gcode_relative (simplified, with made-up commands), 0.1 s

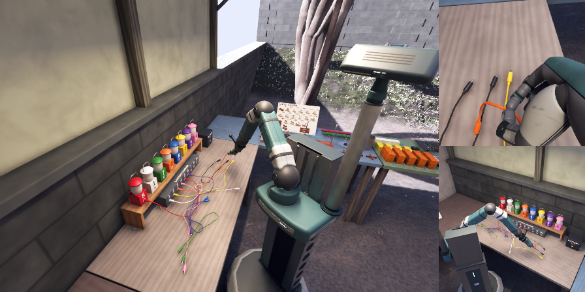R -76 -605 907, 47 -45 -75, -88 -27 -39, 0, tips 18 36 106, 19 50 108, 7 44 65. Base. Camera 709 447 1752, -47 -72 -51, -84 54 2

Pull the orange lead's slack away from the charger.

G91 G1 X-3.4 Y12.1 Z-15.0 A-0.9 B-0.2 C-1.2 S0.0
